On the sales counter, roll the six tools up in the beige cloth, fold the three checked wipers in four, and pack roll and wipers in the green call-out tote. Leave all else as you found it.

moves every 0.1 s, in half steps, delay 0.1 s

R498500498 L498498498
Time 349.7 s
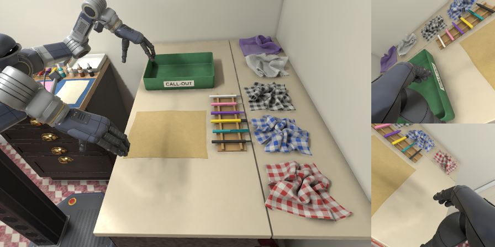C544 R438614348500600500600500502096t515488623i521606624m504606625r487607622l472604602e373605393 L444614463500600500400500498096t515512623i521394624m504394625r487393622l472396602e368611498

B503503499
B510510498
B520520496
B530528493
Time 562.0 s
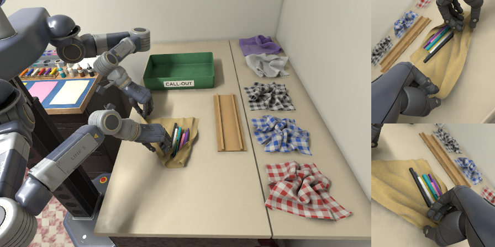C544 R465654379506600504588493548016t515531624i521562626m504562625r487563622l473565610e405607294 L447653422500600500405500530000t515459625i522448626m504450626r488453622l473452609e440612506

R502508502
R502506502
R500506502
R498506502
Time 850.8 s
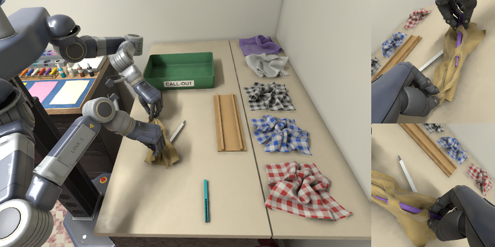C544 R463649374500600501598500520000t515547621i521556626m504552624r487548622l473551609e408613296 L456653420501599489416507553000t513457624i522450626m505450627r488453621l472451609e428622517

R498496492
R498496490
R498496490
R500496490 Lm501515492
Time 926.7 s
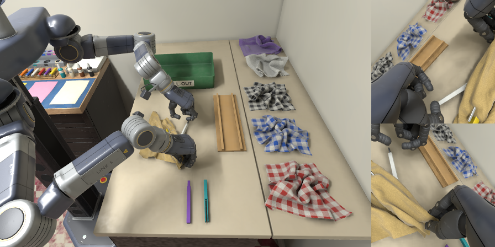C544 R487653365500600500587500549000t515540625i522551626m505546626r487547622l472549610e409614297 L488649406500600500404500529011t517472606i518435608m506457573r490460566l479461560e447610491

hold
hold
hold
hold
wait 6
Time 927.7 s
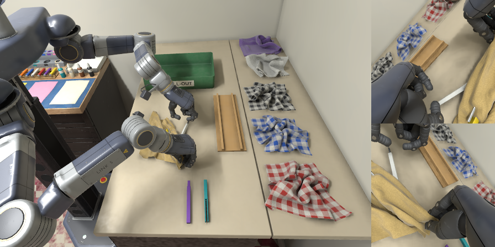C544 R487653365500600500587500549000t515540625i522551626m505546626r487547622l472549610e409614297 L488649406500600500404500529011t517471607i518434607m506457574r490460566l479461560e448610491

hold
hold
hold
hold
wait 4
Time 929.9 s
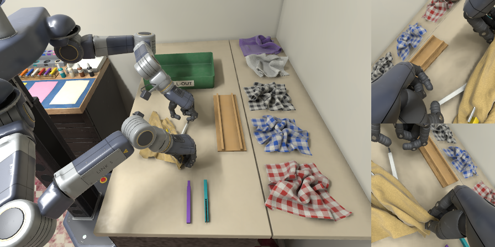C544 R487653365500600500587500549000t515540625i522551626m505546626r487547622l472549610e409614297 L488649406500600500404500529011t517471607i518434607m506457574r490460566l479461560e448610491

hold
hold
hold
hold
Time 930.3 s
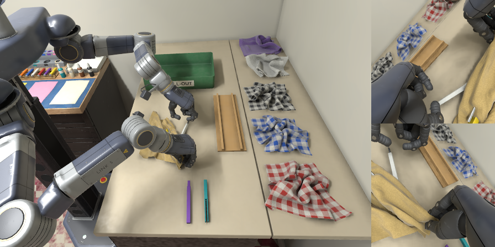C544 R487653365500600500587500549000t515540625i522551626m505546626r487547622l472549610e409614297 L488649406500600500404500529011t517471607i518434607m506457574r490460566l479461560e448610491

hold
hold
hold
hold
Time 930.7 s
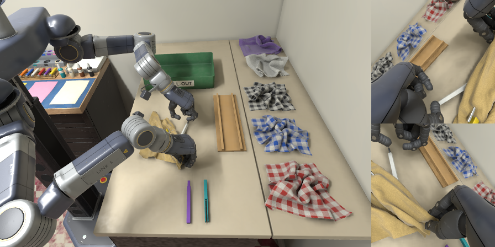C544 R487653365500600500587500549000t515540625i522551626m505546626r487547622l472549610e409614297 L488649406500600500404500529011t517471607i518434607m506457574r490460566l479461560e448610491

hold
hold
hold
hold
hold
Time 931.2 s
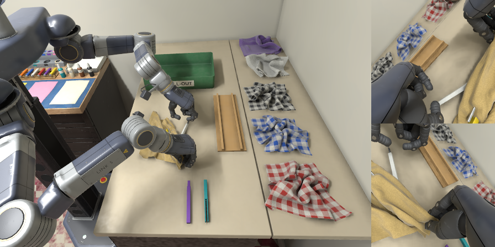C544 R487653365500600500587500549000t515540625i522551626m505546626r487547622l472549610e409614297 L488649406500600500404500529011t517471607i518434607m506457574r490460566l479461560e448610491

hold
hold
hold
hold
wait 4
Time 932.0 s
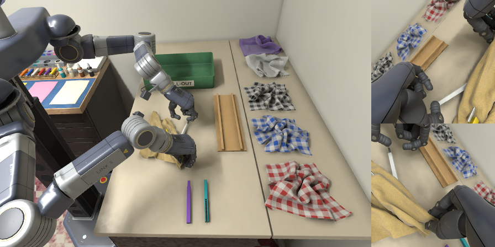C544 R487653365500600500587500549000t515540625i522551626m505546625r487547622l472549610e409614297 L488649406500600500404500529011t517471607i518434607m506457574r490460566l479461560e448610491

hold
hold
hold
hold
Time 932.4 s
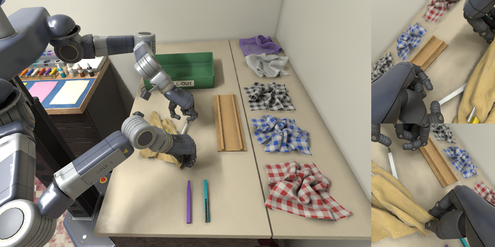C544 R487653365500600500587500549000t515540625i522551626m505546625r487547622l472549610e409614297 L488649406500600500404500529011t517471607i518434607m506457574r490460566l479461560e448610491

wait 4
L498502502
L500506502
L500510504
L500514504500498498500
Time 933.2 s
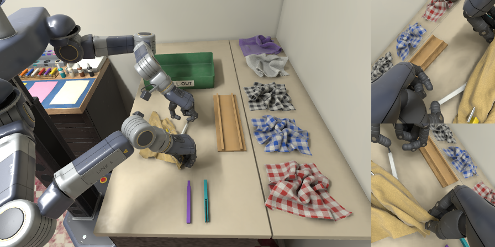C544 R487653365500600500587500549000t515540625i522551626m505546625r487547622l472549610e409614297 L488650406500600500404500529011t517471607i518434607m506457574r490460566l479461560e447611491

L500520506
L500522506498500500500
L500522506
L502522506
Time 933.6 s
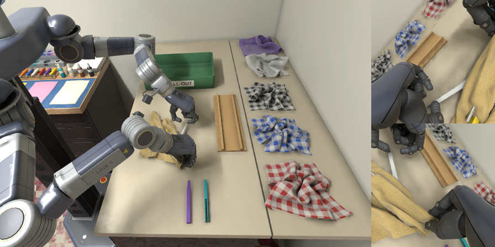C544 R487653365500600500587500549000t515540625i522551626m505546625r487547622l472549610e409614297 L489655407500600500404500528011t517471607i518434607m506457574r490460566l479461560e446614492

L502520504
L500518504
L498514504e500500500
L498512502
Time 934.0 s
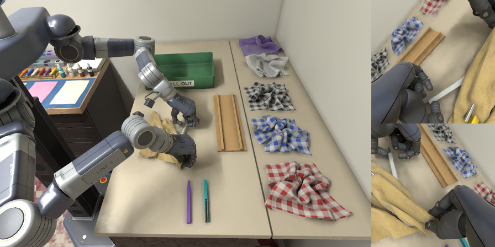C544 R487653365500600500587500549000t515540625i522551626m505546625r487547622l472549610e409614297 L489659408500600500404500528011t517472607i518434607m506457574r490460566l479461560e445616493

L498510500
L498508502
L498504502
L498502502
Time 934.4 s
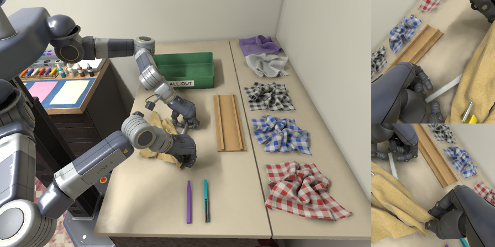C544 R487653365500600500587500549000t515540625i522551626m505546625r487547622l472549610e409614297 L490661408500600500404500528011t517472607i518434607m506457574r490460566l479461560e445617493

hold
L498500500
hold
hold
hold
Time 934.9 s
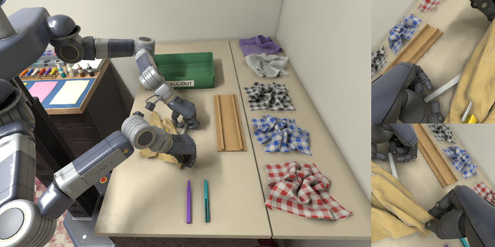C544 R487653365500600500587500549000t515540625i522551626m505546625r487547622l472549610e409614297 L490662408500600500404500528011t517472607i518434607m506457574r490460566l479461560e445617493

hold
L498500502
hold
L498500502
L498502502
hold
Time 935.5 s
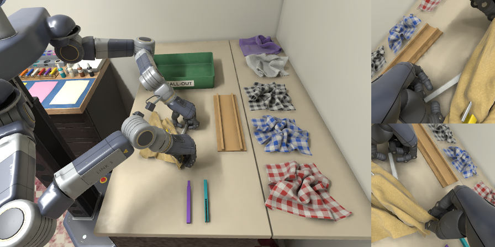C544 R487653365500600500587500549000t515540625i522551626m505546625r487547622l472549610e409614297 L489662408500600500404500528011t517471607i518434607m506457574r490460566l479461560e445617493

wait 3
Lt500501499
hold
L498500500
hold
Lt500500501i500500501
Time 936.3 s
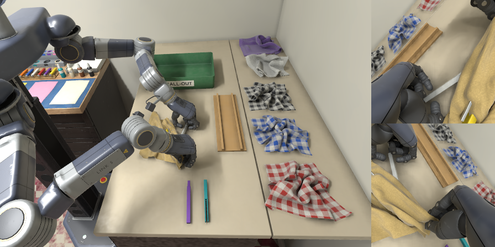C544 R487653365500600500587500549000t515540625i522551626m505546625r487547622l472549610e409614297 L490663408500600500404500528012t517472606i518434607m506457574r490460566l479461560e445617493

hold
hold
L498500502
hold
hold
Lt500499500i499500501
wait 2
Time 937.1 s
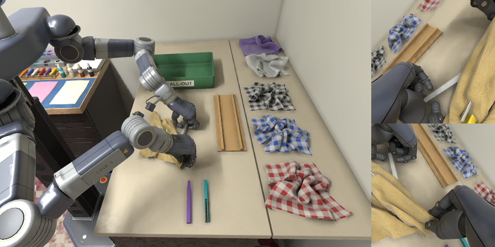C544 R487653365500600500587500549000t515540625i522551626m505546625r487547622l472549610e409614297 L490662408500600500404500528012t517472607i518435608m506457574r490460566l479461560e445617493

hold
hold
hold
Li499499500
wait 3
Lt500501500
hold
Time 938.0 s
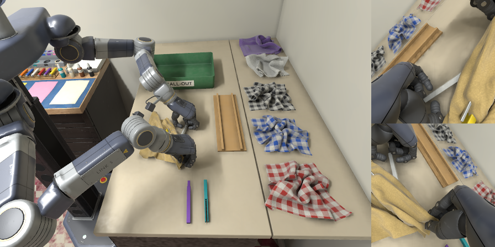C544 R487653365500600500587500549000t515540625i522551626m505546625r487547622l472549610e409614297 L489662408500600500404500528011t517471607i517434607m506457574r490460566l479461560e445617493

hold
hold
hold
hold
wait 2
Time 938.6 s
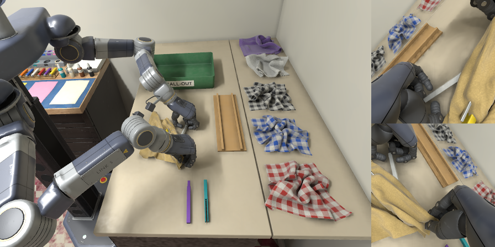C544 R487653365500600500587500549000t515540625i522551626m505546625r487547622l472549610e409614297 L489662408500600500404500528011t517472606i517434607m506457574r490460566l479461560e445617493

Li499499501
hold
hold
hold
hold
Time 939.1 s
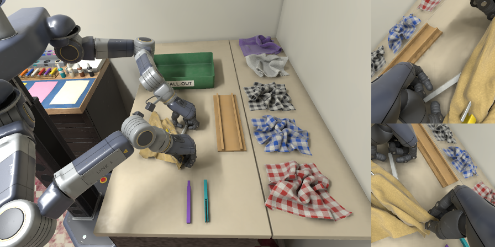C544 R487653365500600500587500549000t515540625i522551626m505546625r487547622l472549610e409614297 L489662408500600500404500528011t517472607i517434608m506457574r490460566l479461560e445617493

hold
hold
hold
hold
hold
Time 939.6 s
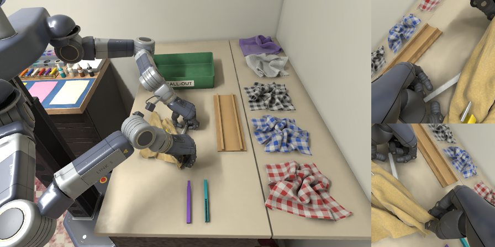C544 R487653365500600500587500549000t515540625i522551626m505546625r487547622l472549610e409614297 L489662408500600500404500528011t517472607i517434608m506457574r490460566l479461560e445617493

hold
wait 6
Lt500495500i500504501
hold
Li501505500
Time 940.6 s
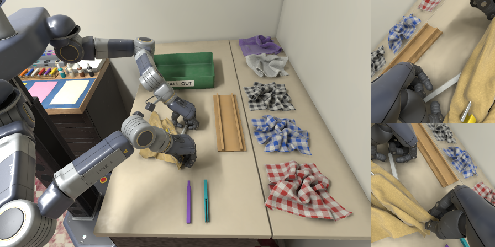C544 R487653365500600500587500549000t515540625i522551626m505546625r487547622l472549610e409614297 L490662408500600500404500528011t517471607i517435608m506457574r490460566l479461560e445617493

Li501505500
Lt500499500i501505500
Lt500499500i500505500
Lt500501500i499500500
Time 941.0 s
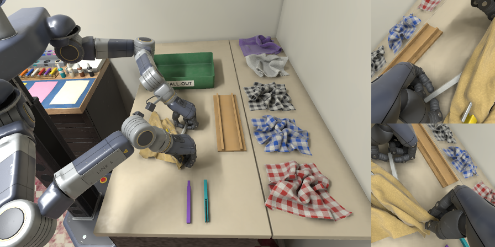C544 R487653365500600500587500549000t515540625i522551626m505546625r487547622l472549610e409614297 L490662408500600500404500528003t517467607i519441608m506457574r490460566l479461560e445617493

Lt500499499i500501499m500500499r500500499l500500499
Lt501496497i501503497m500500497r500500497l500500497
Lt501495497i501505497
Li501505498m500500497r500500497
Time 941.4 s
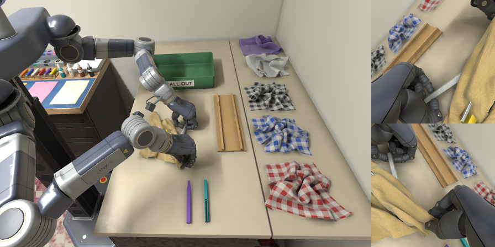C544 R487653365500600500587500549000t515540625i522551626m505546625r487547622l472549610e409614297 L490663408500600500404500528002t518466606i519442607m506457572r490460564l479461558e445618493

Lt500495498i501506498m500500497r500500497l501500497
Li501505499m500500497
Li501506498m500500497r500500497
L498502502m500500497r500500497l500500498
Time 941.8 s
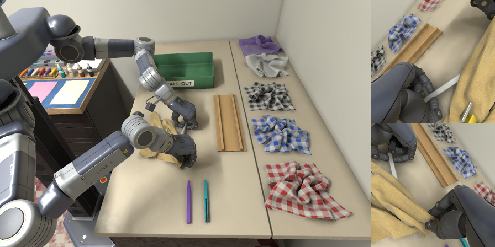C544 R487653365500600500587500549000t515540625i522551626m505546625r487547622l472549610e409614297 L490663408500600500404500528001t518465605i519443607m506456569r490460561l479461555e445617493

Li501505498m500500497l500500498
Lt501496499m500500497r500499497l500500498
Lm500500497l500499498
Li500506497m500499498
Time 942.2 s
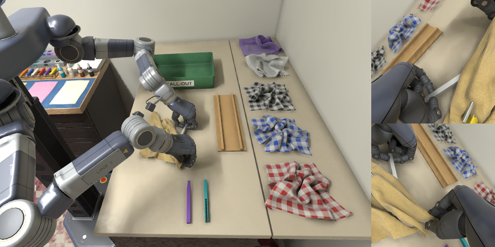C544 R487653365500600500587500549000t515540625i522551626m505546625r487547622l472549610e409614297 L490663408500600500404501528000t518464605i519444607m506456565r491460558l479461553e445618493

L496500500
Lt500495499m500499499r499499499l500499499
hold
hold
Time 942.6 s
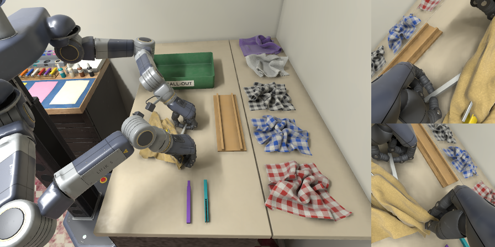C544 R487653365500600500587500549000t515540625i522551626m505546625r487547622l472549610e409614297 L489663408500600500404500528000t518464605i519445607m506456563r490459557l479459551e445618493

Lr500498499l500499500
hold
hold
hold
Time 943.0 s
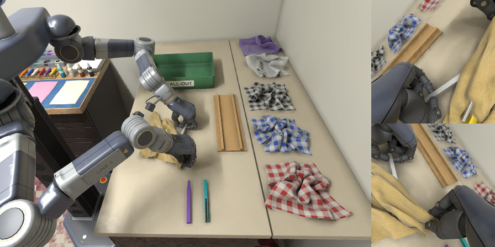C544 R487653365500600500587500549000t515540625i522551626m505546625r487547622l472549610e409614297 L489662408500600500404500528000t517464605i519444607m506455563r490457556l478458551e445618493

hold
hold
hold
hold
hold
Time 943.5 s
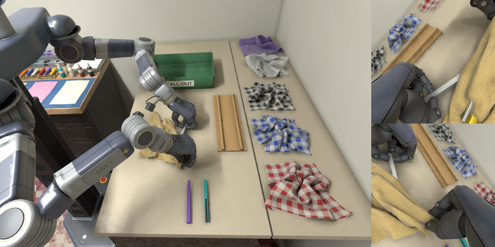C544 R487653365500600500587500549000t515540625i522551626m505546625r487547622l472549610e409614297 L489663408500600500404500528000t517464605i519444607m506455563r490457556l478458551e445618493

hold
hold
hold
hold
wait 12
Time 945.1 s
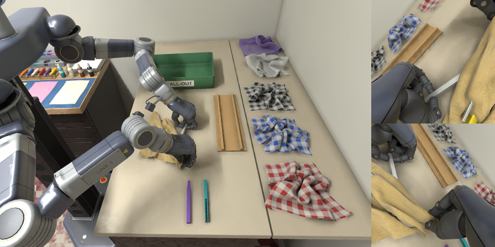C544 R487653365500600500587500549000t515540625i522551626m505546625r487547622l472549610e409614297 L489663408500600500404500528000t517464605i519444607m506455563r490457556l478458551e445618493

hold
hold
hold
hold
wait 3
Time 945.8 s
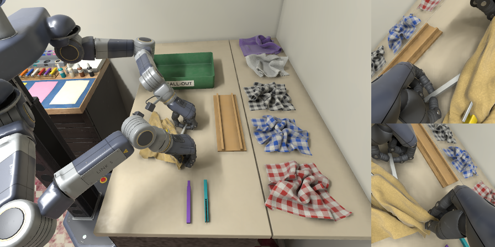C544 R487653365500600500587500549000t515540625i522551626m505546625r487547622l472549610e409614297 L489663408500600500404500528000t517464605i519444607m506455563r490457556l478458551e445618493

Lt501496499
hold
hold
hold
hold
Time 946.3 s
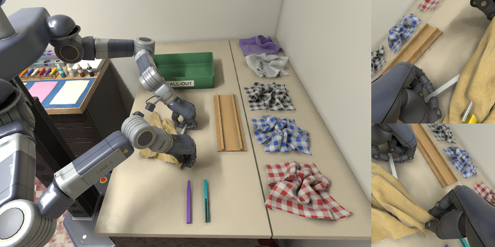C544 R487653365500600500587500549000t515540625i522551626m505546625r487547622l472549610e409614297 L489663408500600500404500528000t518464605i519444607m506455563r490457556l478458551e445618493

hold
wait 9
Lt501493498i502509495
Lt501491497i502510494
Li502511494
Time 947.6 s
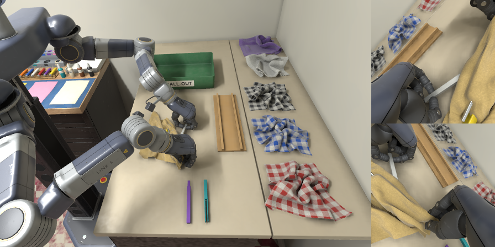C544 R487653365500600500587500549000t515540625i522551626m505546625r487547622l472549610e409614297 L489663408500600500404500528000t518464606i519445607m506455563r490457556l478458551e445618493

hold
hold
Li499510493
L498498502
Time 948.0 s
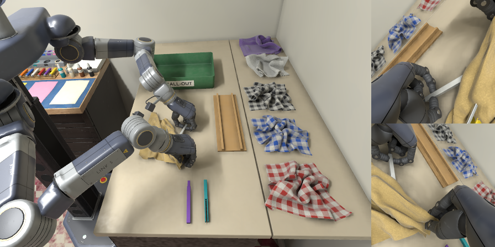C544 R487653365500600500587500549000t515540625i522551626m505546625r487547622l472549610e409614297 L489663408500600500404500528000t518464606i523446607m506455563r490457556l478458551e445618493

hold
L500496502
L500494504t502491496i496510493
L500492506500498500500
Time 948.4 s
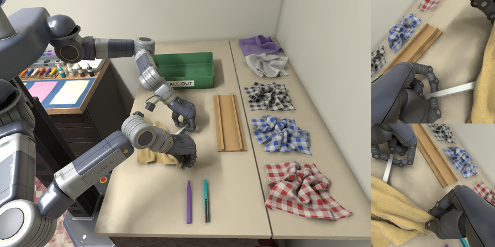C544 R487653365500600500587500549000t515540625i522551626m505546625r487547622l472549610e409614297 L489662408500600500404500528000t517463606i525447607m506455563r490457556l478458551e445617493

L500492508
L500492510
L500494512t504491496i501510494
L500496512500498500500
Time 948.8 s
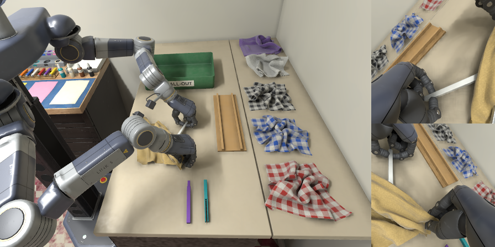C544 R487653365500600500587500549000t515540625i522551626m505546625r487547622l472549610e409614297 L490661410500600500404500527000t517464606i520446607m506455563r490457556l478458551e445617494

L500498512
L502498512500498500500
L502498512
L500500512500498498500
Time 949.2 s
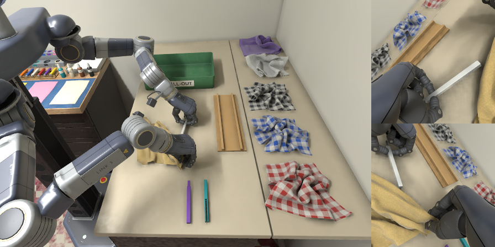C544 R487653365500600500587500549000t515540625i522551626m505546625r487547622l472549610e409614297 L490660413500600500403500526000t519464606i519445607m506455563r490457556l478458551e444617496

L500500512
L500498512500498500500
L500498512
L500498512500498500500
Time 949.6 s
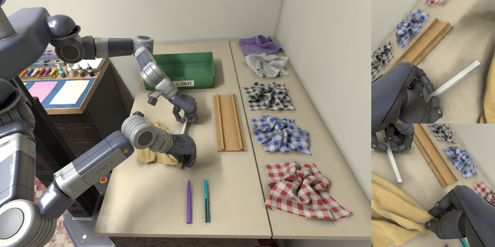C544 R487653365500600500587500549000t515540625i522551626m505546625r487547622l472549610e409614297 L491660415501600500403500525000t519464606i519445607m506455563r490457556l478458551e443617498

L500498510500498500500
L502498512500498500500
L502498512500498500500
L500498512500498500500
